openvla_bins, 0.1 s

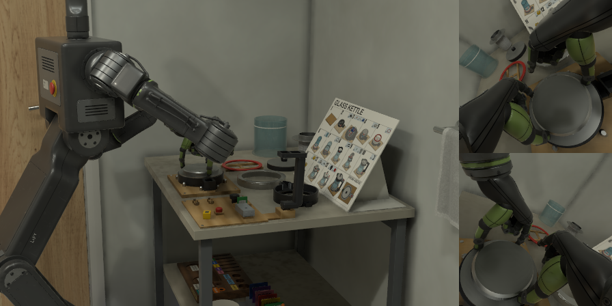R -46 32 2173, -7 83 56, 31 -52 80, 69, tips 15 -10 122, 15 104 124, 6 44 74, -10 40 66, -22 39 59. L -114 36 2224, -1 98 18, -90 7 -42, 50, tips 14 -3 124, 14 -91 126, 6 -44 67, -10 -42 59, -21 -41 54. Base. Camera 623, 0 -97 -24

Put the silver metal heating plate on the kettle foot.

129 128 127 128 128 128 178 128 128 128 128 128 128 128 128 128 128 128 128 128 128 128 128 128 128 128 128 128 132 128 130 128 128 126 128 128 128 128 128 128 128 128 128 128 128 128 128
